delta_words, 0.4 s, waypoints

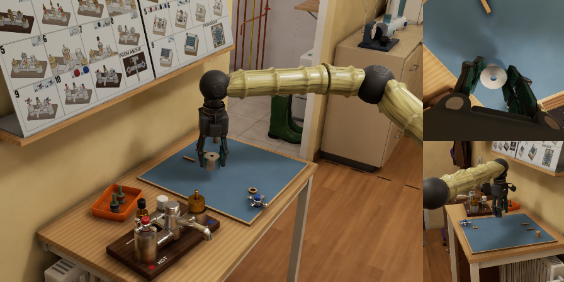R 22 698 1231, -1 100 0, 99 1 13, 49. Base. Camera 781, 1 46 89, 100 -3 0

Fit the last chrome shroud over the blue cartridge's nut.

R left 23 up 62 near 132 tipaway 0 close 10 B500500500
